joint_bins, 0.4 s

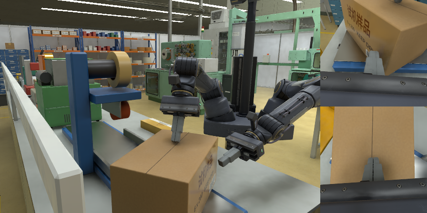R joints 10 63 31 26 -53 64 11, 786 -306 199, 51 -7 -86, -14 -99 0, 0. L joints -2 80 38 57 -38 0 -25, 733 -167 115, 63 -70 -34, -74 -67 0, 0. Torso joints 539. Camera 1423 -225 431, -96 -19 -21, -19 98 0

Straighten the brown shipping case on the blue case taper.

128 128 128 128 128 128 128 12 128 129 129 127 128 129 128 0 128
